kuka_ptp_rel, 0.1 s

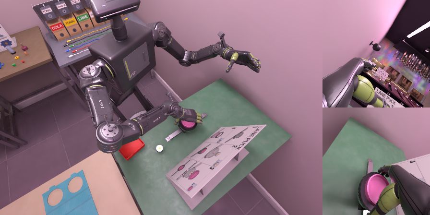R joints 92 31 -111 112 57 -42 46, 432 -3 65, -1 -1 -100, 62 78 -1, 96, tips 15 -20 119, 21 114 120, 4 114 121, -13 115 117, -28 112 96. L joints 21 30 7 112 78 -36 41, 546 223 351, 40 -92 0, -85 -37 -38, 96, tips 15 12 123, 21 -106 124, 4 -106 125, -13 -107 122, -28 -104 102. Torso joints 459. Base. Camera 627 -401 870, -38 39 -83, 78 63 -6

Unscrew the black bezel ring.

R: PTP_REL {A1 -1.70, A2 -1.98, A3 1.59, A4 0.91, A5 -4.14, A6 -8.45, A7 11.21}
L: PTP_REL {A1 -0.08, A2 -0.02, A3 0.01, A4 -0.04, A5 0.11, A6 0.05, A7 -0.17}
